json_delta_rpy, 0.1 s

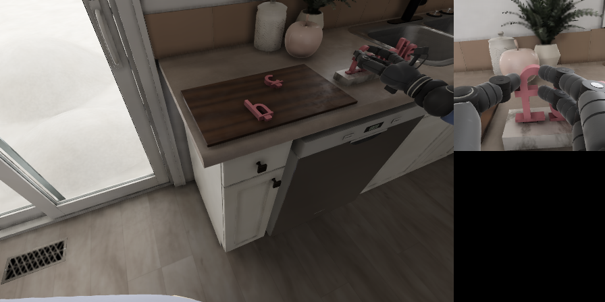R 954 -126 98, 72 69 5, 69 -71 -14, 22, tips 0 -23 176, 15 21 178, -15 23 178. Base. Head 22 47. Camera 130 24 403, 63 26 -73, 37 -93 -1

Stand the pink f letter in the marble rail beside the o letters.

{"arm": {"position": {"x": -0.2, "y": 0.1, "z": -1.2}, "rotation": {"roll": 0.1, "pitch": -0.2, "yaw": 0.0}, "grip": 0.05}}
